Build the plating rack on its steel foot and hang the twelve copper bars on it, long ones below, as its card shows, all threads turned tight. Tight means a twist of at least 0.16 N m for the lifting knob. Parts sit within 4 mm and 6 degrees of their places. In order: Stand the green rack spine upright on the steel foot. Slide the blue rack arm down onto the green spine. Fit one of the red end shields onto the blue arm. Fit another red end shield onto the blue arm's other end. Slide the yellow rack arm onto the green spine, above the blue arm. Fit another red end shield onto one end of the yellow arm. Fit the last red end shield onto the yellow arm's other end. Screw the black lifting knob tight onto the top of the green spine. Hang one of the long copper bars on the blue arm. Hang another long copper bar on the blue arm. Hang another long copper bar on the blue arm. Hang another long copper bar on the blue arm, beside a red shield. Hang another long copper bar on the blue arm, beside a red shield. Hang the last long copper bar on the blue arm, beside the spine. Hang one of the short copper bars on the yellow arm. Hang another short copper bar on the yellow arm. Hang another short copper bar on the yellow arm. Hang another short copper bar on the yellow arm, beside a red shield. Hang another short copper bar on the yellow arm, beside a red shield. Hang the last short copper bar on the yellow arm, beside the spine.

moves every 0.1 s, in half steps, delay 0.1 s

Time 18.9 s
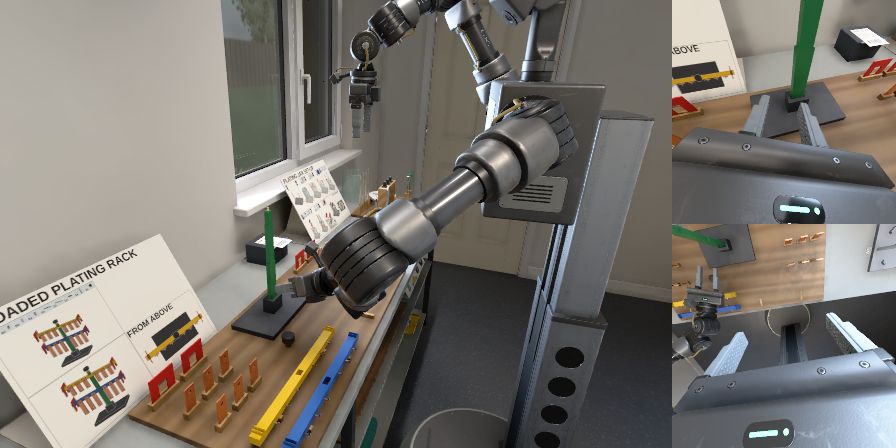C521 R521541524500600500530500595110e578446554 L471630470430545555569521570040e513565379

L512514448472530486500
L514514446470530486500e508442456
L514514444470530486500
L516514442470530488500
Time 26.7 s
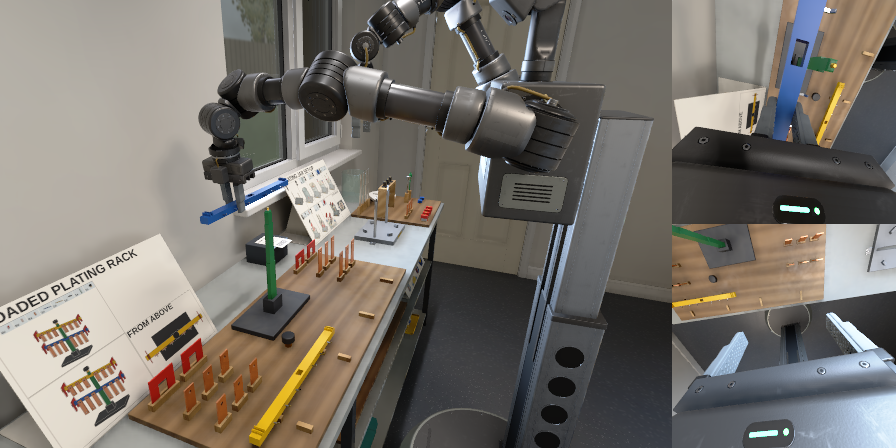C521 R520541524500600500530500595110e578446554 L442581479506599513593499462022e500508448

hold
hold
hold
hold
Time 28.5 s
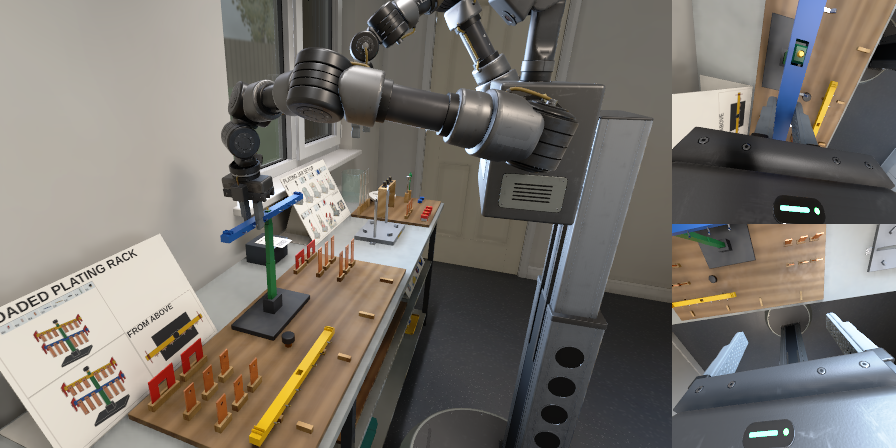C521 R520541525500600500530500595110e578446554 L453591475506599513593500463022e496507426

L502524498
L502516502
hold
hold
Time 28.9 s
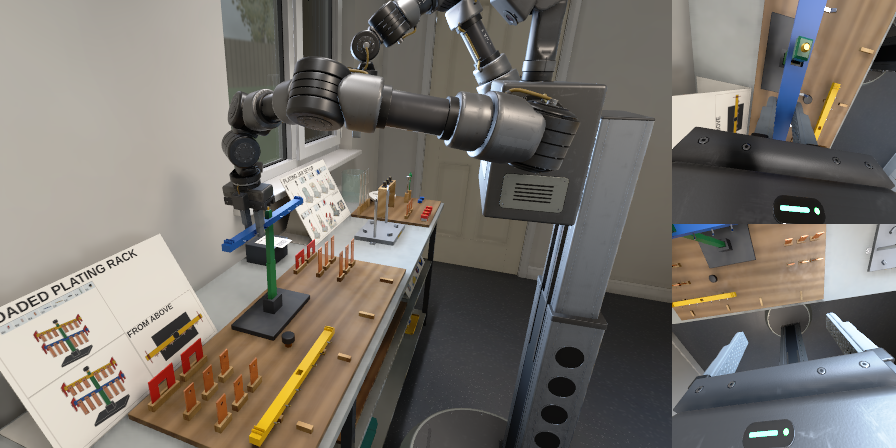C521 R521541524500600500530500595110e578446554 L454595475506599515593500463022e495510425

hold
hold
L500494498
L502488500
L502488504
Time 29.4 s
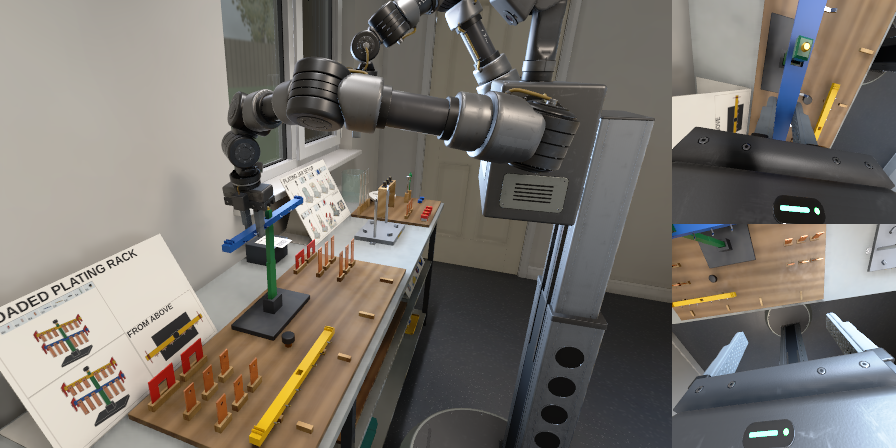C521 R521541524500600500530500595110e578446554 L454595474506599515593500463022e495510425

L502494504498500500500
L502504502
L502510500
hold
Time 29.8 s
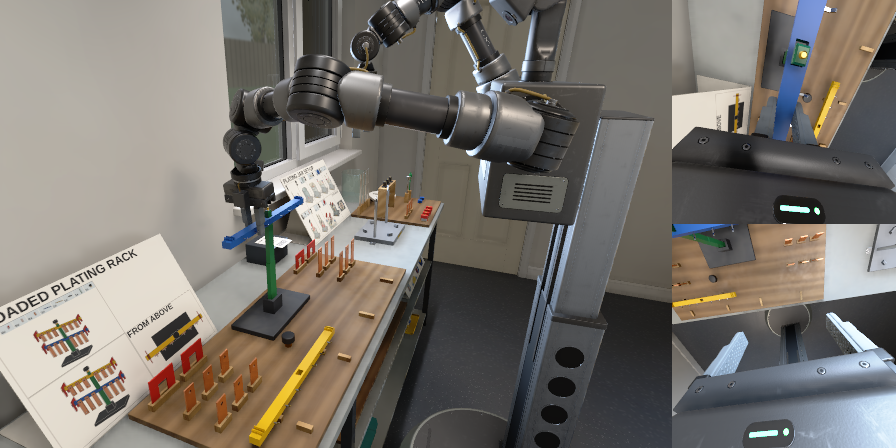C521 R521541524500600500530500595110e578446554 L454594475505599512593500463022e496510427

L500506500
hold
hold
hold
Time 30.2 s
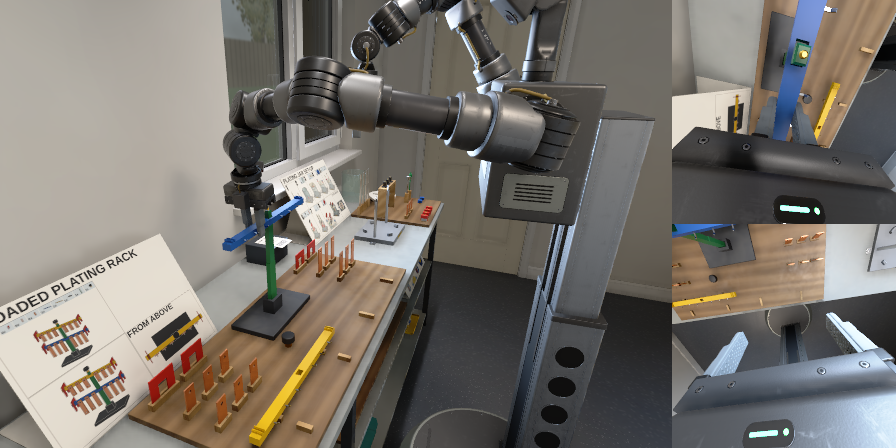C521 R521541524500600500530500595110e578446554 L454595475505599514593500463022e496510426

L500496498
L500490496
hold
L500494498
L502504500
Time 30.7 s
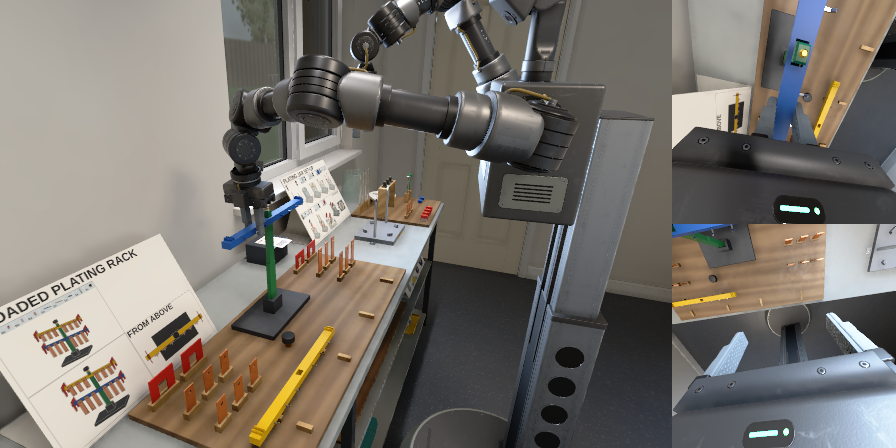C521 R520541524500600500530500595110e578446554 L454594475505599512593500463022e496509426

L502510500
L500510500
hold
L500498500
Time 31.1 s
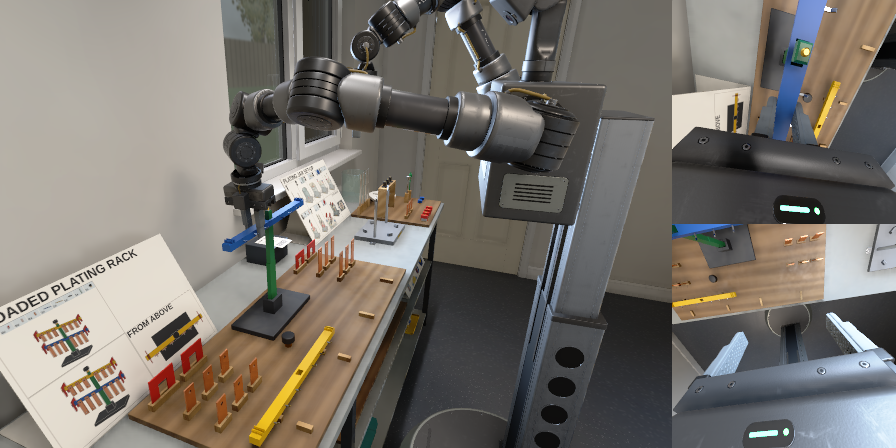C521 R521541524500600500530500595110e578446554 L454595475505599512593500463022e496511426

hold
hold
hold
L500514500
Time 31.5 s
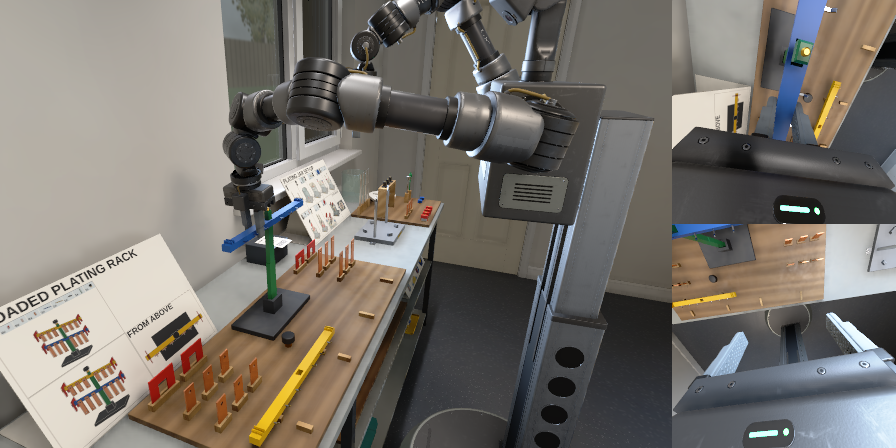C521 R521541524500600500530500595110e578446554 L454595475505599512593500463022e496511426

L500534500
L502560500500500500500
L500576500
L502582500
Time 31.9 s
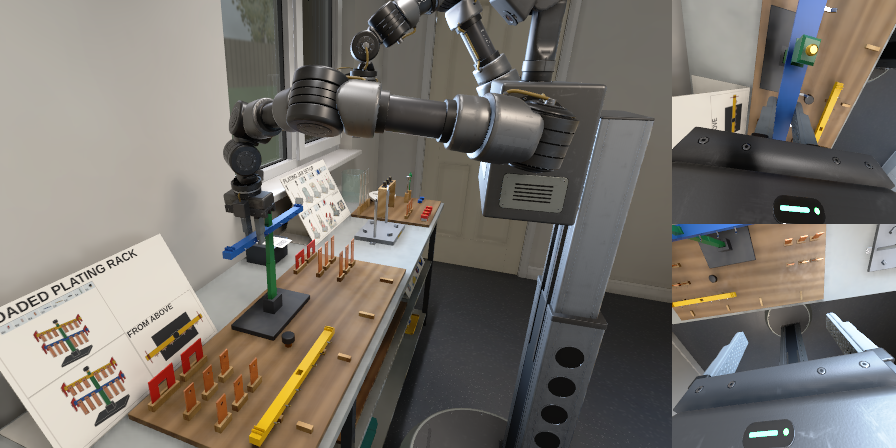C521 R521541524500600500530500595110e578446554 L454602474505599512593500463022e495515427

L500578500
L500562500
L500544500
L502528500
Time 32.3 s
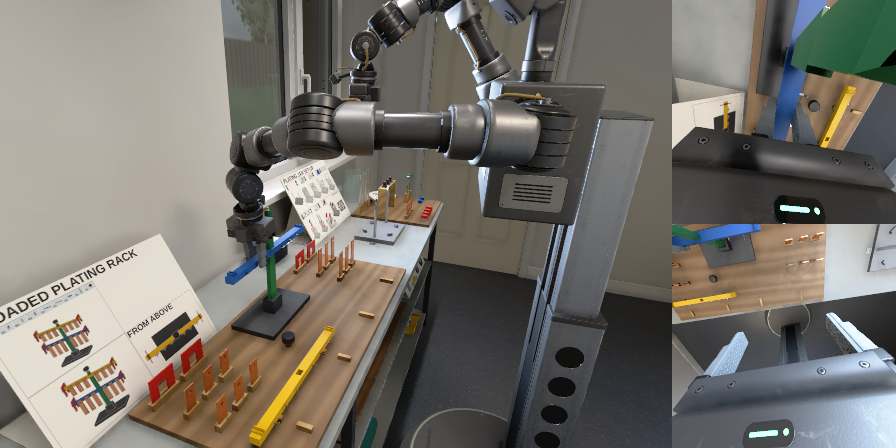C521 R520541524500600500530500595110e578446554 L454617474505599512593499463022e494525429

L502520500
hold
hold
hold
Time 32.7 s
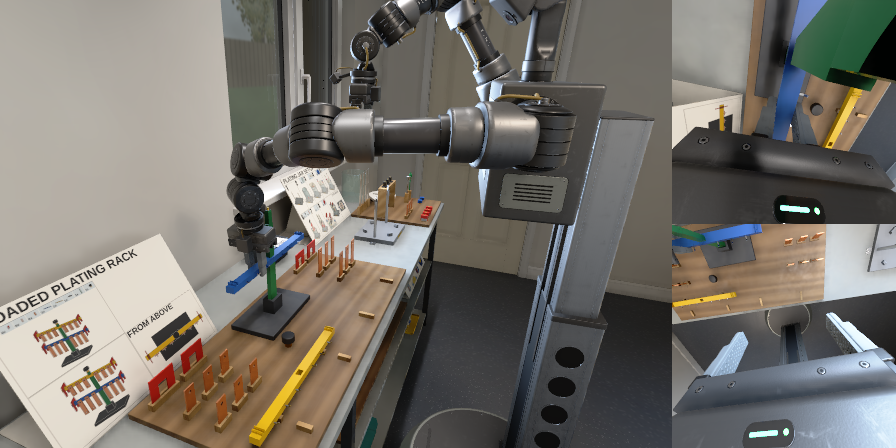C521 R520541524500600500530500595110e578446554 L454622474505599512593500463022e494528430

L502500502500500500512
hold
hold
hold
L500500498
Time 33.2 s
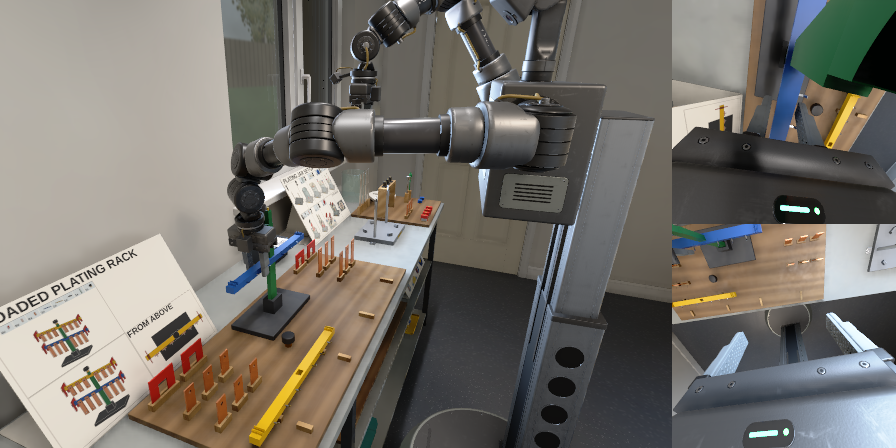C521 R521541524500600500530500595110e578446554 L454622475505599512593500463034e494528430

hold
hold
hold
L500480500e500480498
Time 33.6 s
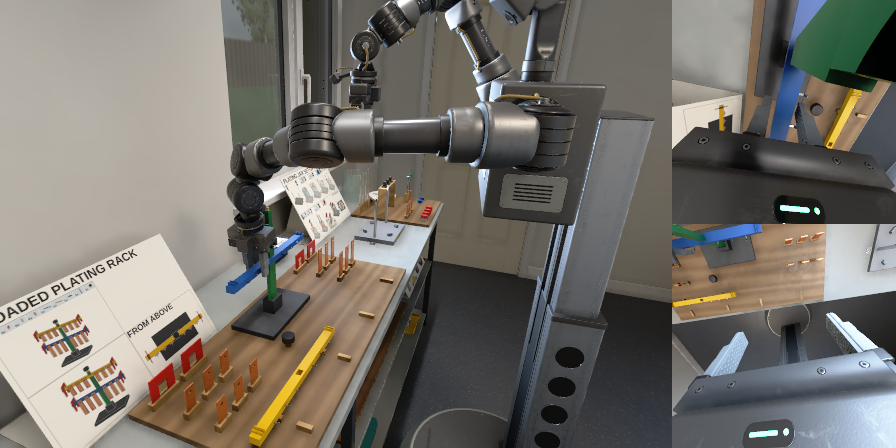C521 R521541524500600500530500595110e578446554 L454622474505599512593500463034e494528430

L500460498500498500500
L498436490502492502500
L500430476502482502500
L496446458502470502500
